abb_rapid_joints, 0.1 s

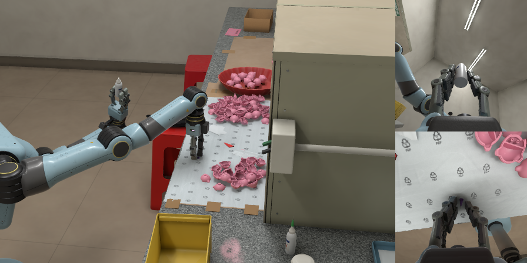R joints 110 4 21 0 -111 49, 759 -287 763, -1 0 -100, -80 -60 0, 18. L joints 64 -11 62 147 -79 -22, 649 50 930, -11 -39 91, -40 86 32, 26. Torso joints 89. Camera -256 -1681 1809, 52 71 -48, 80 -60 -1
T_ROB_R: MoveAbsJ [109.9,4.1,21.0,0.1,-110.7,49.0], vmax, fine, tool0;
T_ROB_R: g_MoveTo 17.7;
T_ROB_L: MoveAbsJ [64.2,-11.3,62.4,147.3,-79.5,-22.4], vmax, fine, tool0;
T_ROB_L: g_MoveTo 26.2;
Set_torso [89.1];

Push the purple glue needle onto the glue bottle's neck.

T_ROB_R: MoveAbsJ [109.3,4.0,21.9,0.2,-110.9,49.5], vmax, fine, tool0;
T_ROB_L: g_MoveTo 0.2;
